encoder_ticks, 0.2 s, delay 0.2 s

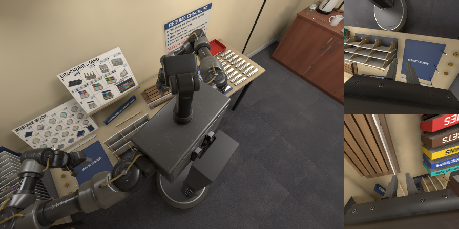R joints 83 47 -116 107 -46 -9 71, 470 -273 169, 8 25 -97, -96 29 0, 23. L joints 90 68 -101 114 -72 8 117, 408 392 279, -6 -25 -97, 32 91 -26, 22. Torso joints 921. Base. Camera -107 215 1184, 34 -35 -87, -76 -65 -3
2997,2584,723,3264,1521,1950,2859,23,3070,2827,900,3349,1232,2139,3375,22,921,0,0,2048

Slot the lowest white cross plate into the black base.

2932,2612,684,3112,1614,2015,2716,23,3070,2828,900,3350,1231,2140,3375,22,920,0,0,2048
